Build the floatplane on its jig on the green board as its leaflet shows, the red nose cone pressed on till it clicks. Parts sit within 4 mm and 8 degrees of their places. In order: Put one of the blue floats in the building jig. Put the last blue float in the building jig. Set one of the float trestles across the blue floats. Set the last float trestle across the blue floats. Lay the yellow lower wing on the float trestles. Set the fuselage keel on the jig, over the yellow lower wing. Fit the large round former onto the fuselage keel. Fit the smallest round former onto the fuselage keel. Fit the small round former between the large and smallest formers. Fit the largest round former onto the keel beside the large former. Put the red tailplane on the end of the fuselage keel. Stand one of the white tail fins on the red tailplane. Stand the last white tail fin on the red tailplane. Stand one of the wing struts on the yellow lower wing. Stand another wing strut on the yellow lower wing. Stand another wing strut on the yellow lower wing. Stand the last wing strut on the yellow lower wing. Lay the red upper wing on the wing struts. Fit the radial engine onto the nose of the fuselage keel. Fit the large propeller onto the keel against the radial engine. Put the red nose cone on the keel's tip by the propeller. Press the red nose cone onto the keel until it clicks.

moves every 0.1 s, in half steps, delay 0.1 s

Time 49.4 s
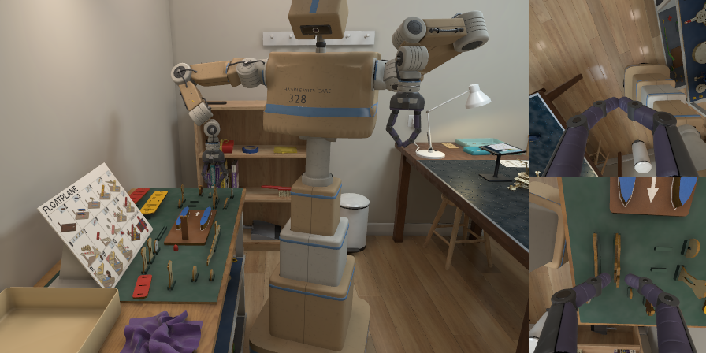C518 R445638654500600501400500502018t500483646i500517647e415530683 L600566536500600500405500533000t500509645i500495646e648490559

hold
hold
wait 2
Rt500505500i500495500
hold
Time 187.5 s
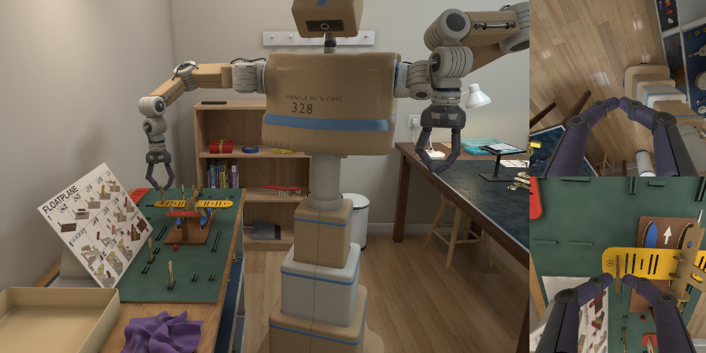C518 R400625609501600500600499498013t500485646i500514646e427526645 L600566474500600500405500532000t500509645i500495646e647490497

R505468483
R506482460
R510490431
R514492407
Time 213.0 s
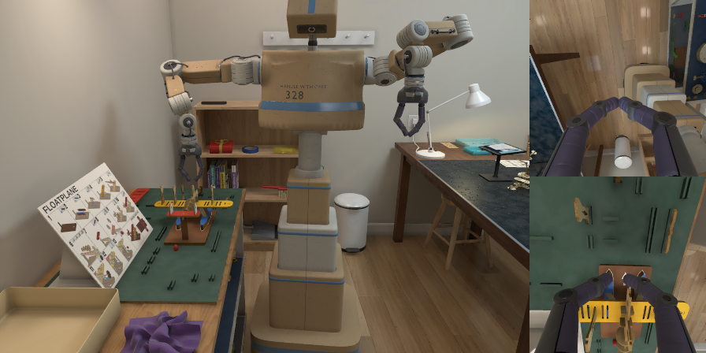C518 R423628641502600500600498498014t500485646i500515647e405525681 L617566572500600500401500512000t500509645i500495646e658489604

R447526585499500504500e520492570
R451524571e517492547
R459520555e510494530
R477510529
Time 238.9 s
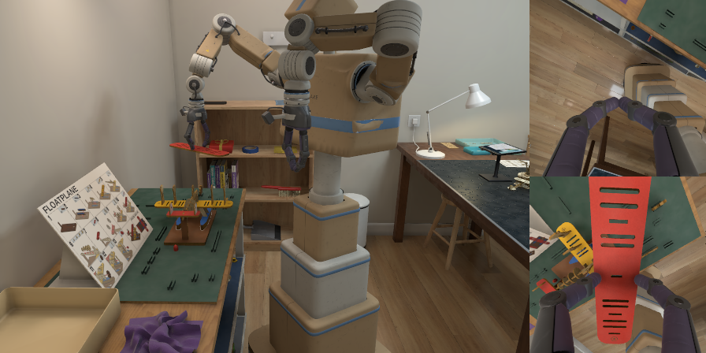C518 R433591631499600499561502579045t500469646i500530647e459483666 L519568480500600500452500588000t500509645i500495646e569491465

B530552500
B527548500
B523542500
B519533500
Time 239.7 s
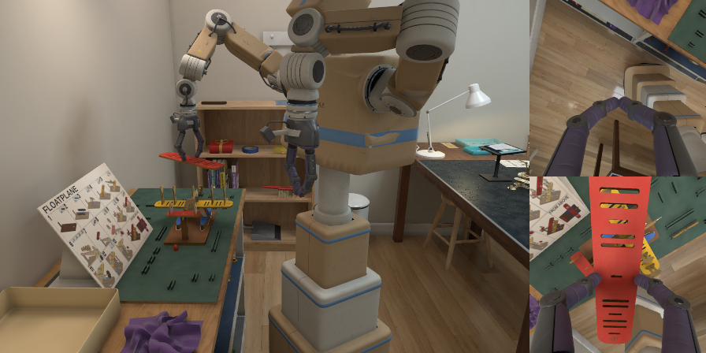C518 R433591594499600499561501579045t500469646i500530647e459483630 L518568443500600501452500588000t500509645i500495646e569491429

hold
hold
hold
hold
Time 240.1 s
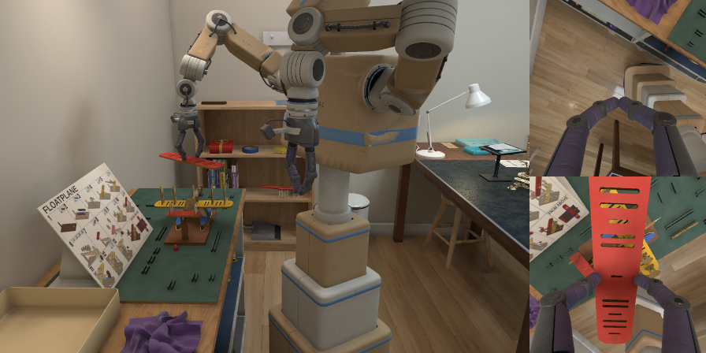C518 R433591595499600499561502579045t500469646i500530647e459483630 L518568443500600500452500588000t500509645i500495646e569491429

hold
R500500516500484500500e496512516
R497502530500466500500e493526531
R497502536502458500500e494528540
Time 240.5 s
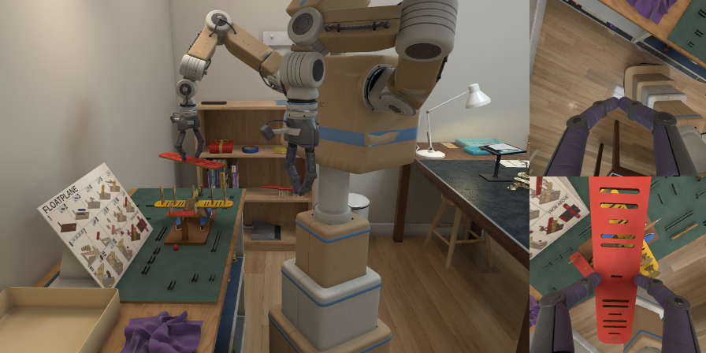C518 R433591596499600499557501582045t500469646i500530647e459484631 L518568443500600500452500588000t500509645i500495646e569491429

R497502536502456500500e497528536
R497504534502454500500e500518526
R497504534502454500500
R495500532502458500500
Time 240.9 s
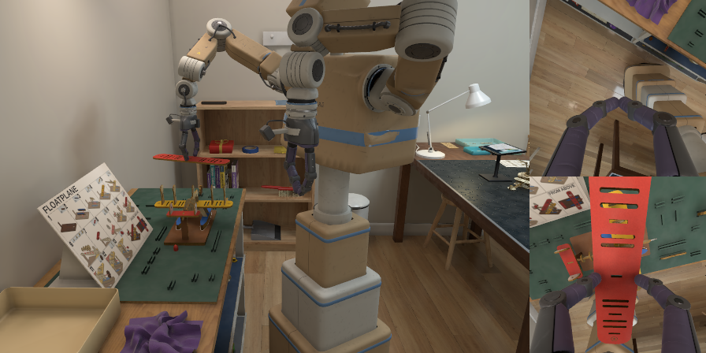C518 R432593603499600500528501596045t500469646i500530647e459489640 L518568444500600500452500588000t500509645i500495646e569491429

R497500530502466500500
R499500518500480500500
R501498506
hold
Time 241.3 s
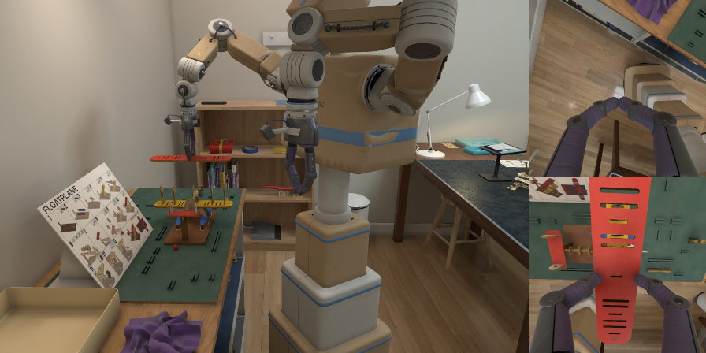C518 R430594609499600500503500600045t500469646i500530647e460489643 L518568444500600500452500588000t500509645i500495646e569491429

R504496501502500500500
hold
hold
hold
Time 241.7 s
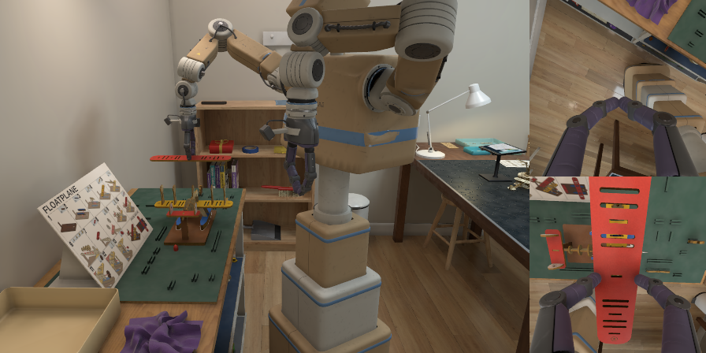C518 R430593609500600500502500600045t500469646i500530647e460489643 L518568443500600500452500588000t500509645i500495646e569491429

hold
hold
R502498498
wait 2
R504496501
hold
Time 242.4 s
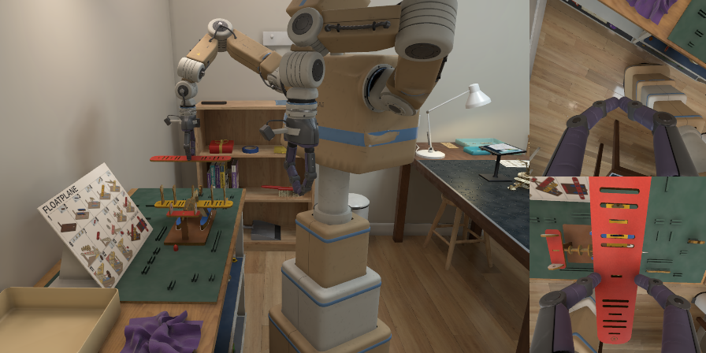C518 R430594609500600501502499600045t500469646i500530647e460489642 L518568443500600500452500588000t500509645i500495646e569491429

R504500501 L502502500
R502512500e498510490 L502514500e496518501
R502530500e500522486 L504530501e496534501
R502542498e498534486 L504544501e496546499
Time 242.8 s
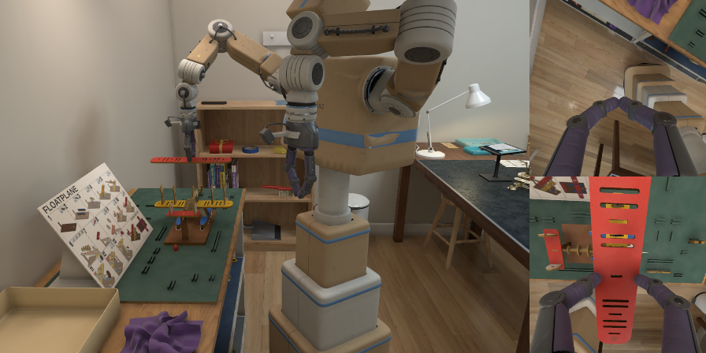C518 R431596609500600501502499600045t500469646i500530647e460490642 L518570444500600500452500588000t500509645i500495646e569493429

R502550500e494540485 L502552500e494550497
R502548500e494542489 L502550500e494548497
R502538500e499536494 L502538500e496540499
R504536501e499536492 L504536501e496540501
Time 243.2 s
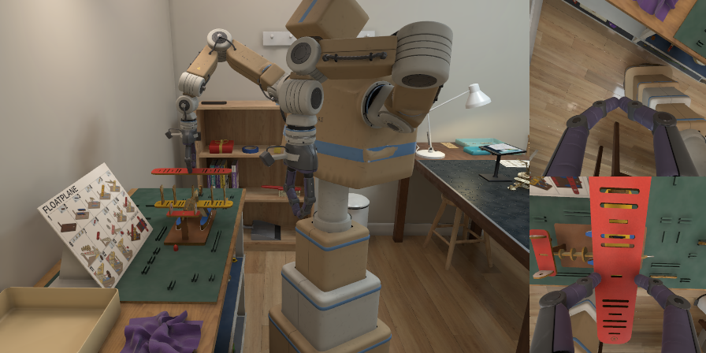C518 R430607609500600501503499600045t500469646i500530647e459498639 L518581443500600500452500588000t500509645i500495646e568503428

R504536501e499538492 L504538501e496542501
R502534500e501536492 L504536501e496540501
R502522500e503528492 L502524500e497532504
R502508500e503512494 Le497518504
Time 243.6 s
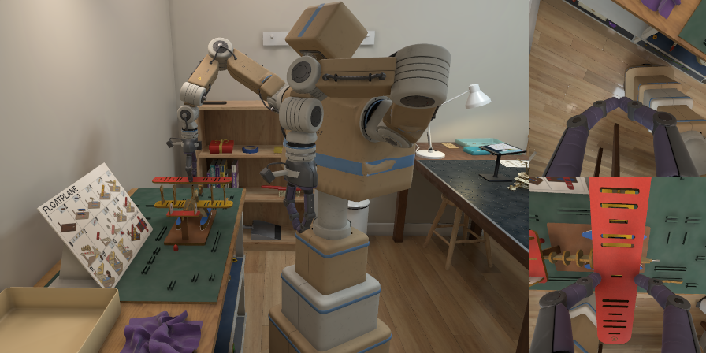C518 R431615609500600501502499600045t500469646i500530647e460506639 L518590443500600500452500588000t500509645i500495646e569511428

hold
hold
hold
hold
R502510500
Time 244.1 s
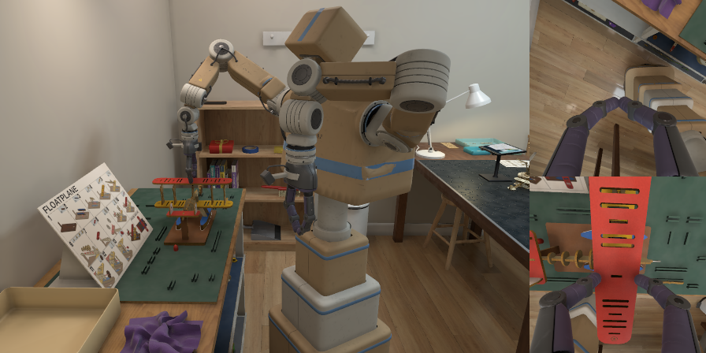C518 R431616609500600500503500600045t500469646i500530647e460507638 L518590443500600500452500588000t500509645i500495646e569514428

R504520501e486520502
R504514501
R502502502
hold
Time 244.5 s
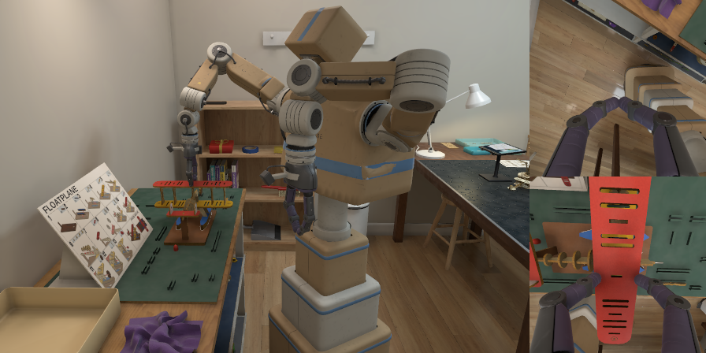C518 R431619609500600501503499600045t500469646i500530647e459510639 L518590443500600500452500588000t500509645i500495646e569513428

L504498501
hold
hold
R500504498
R500510498e490516500
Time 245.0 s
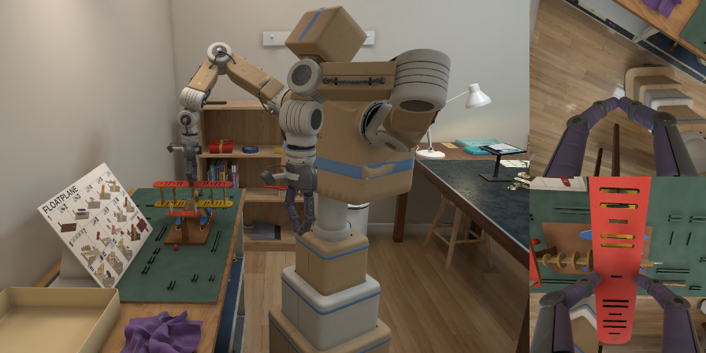C518 R431619609500600500503500600045t500469646i500530647e459510639 L518590443500600500452500588000t500509645i500495646e569513428

Re493518507
R502500500
hold
hold
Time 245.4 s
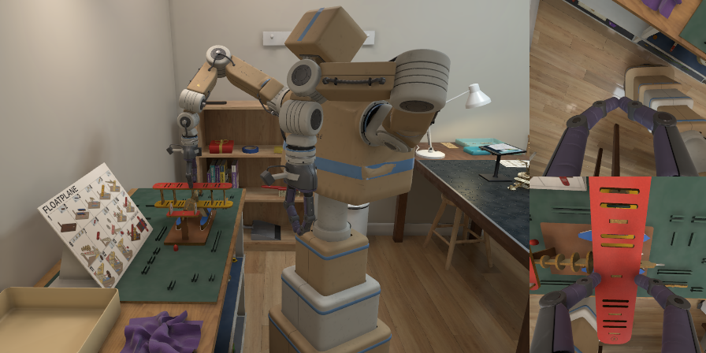C518 R430621609500600501503499600045t500470646i500530647e458512640 L518590443500600500452500588000t500509645i500495646e569514428

hold
R502498500t500529489i500458481
Rt500515496i500476492
Rt500499500i500498499
Rt500493500i500507500
Rt500492500i500508500
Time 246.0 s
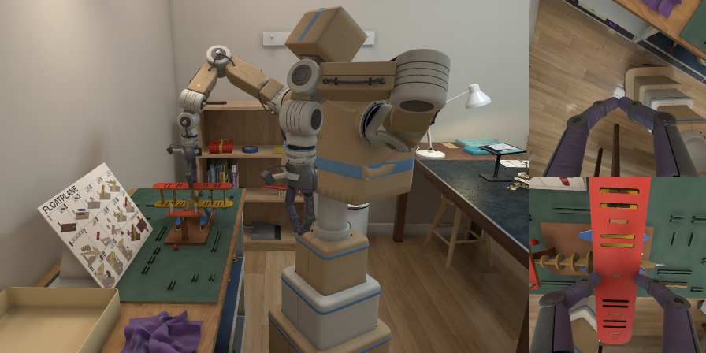C518 R430621609500600501502499600045t500469646i500530646e458512640 L518590443500600500452500588000t500509645i500495646e569514428

Rt500492500
Ri500503500
Rt500500501
R504494501t500502500
